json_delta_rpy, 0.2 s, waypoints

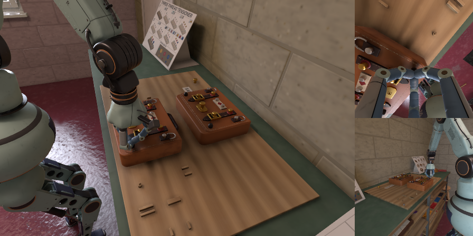R 202 -393 83, 0 0 -100, -95 31 0, 0, tips 0 -7 134, 7 4 134, -6 4 134. Base. Camera 22 -775 503, 52 57 -63, 75 -66 3

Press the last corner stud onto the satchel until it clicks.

{"arm": {"position": {"x": 0.0, "y": 0.0, "z": -6.5}, "rotation": {"roll": -0.5, "pitch": -0.5, "yaw": -0.5}, "thumb": {"thumb_x": 0.0, "thumb_y": 5.1, "thumb_z": -3.6}, "index": {"index_x": -5.9, "index_y": -3.4, "index_z": -4.5}, "middle": {"middle_x": 6.0, "middle_y": -3.9, "middle_z": -4.5}}, "base": {"forward": 0.2, "left": 0.3, "turn_left": 0.0}}
